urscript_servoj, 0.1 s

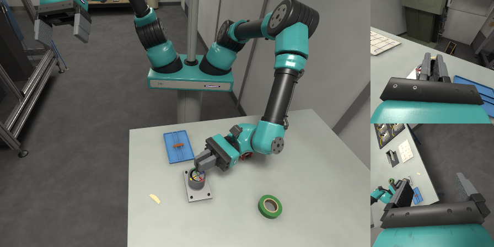R joints -4 5 118 -72 13 -111, 622 -310 1229, 79 5 -61, -7 -98 -18, 94. L joints 2 56 81 104 55 30, 771 41 948, 57 -82 0, -82 -57 -2, 11. Camera 1094 2 1431, -70 -2 -71, -4 100 2
servoj([-0.0734, 0.0887, 2.0559, -1.2581, 0.2310, -1.9419]) # right
rq_move(0) # right
servoj([0.0390, 0.9791, 1.4123, 1.8237, 0.9636, 0.5307]) # left
rq_move(225) # left

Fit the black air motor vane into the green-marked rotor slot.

servoj([-0.0733, 0.0889, 2.0556, -1.2572, 0.2308, -1.9427]) # right
servoj([0.0412, 0.9855, 1.4114, 1.8269, 0.9657, 0.5241]) # left
rq_move(230) # left
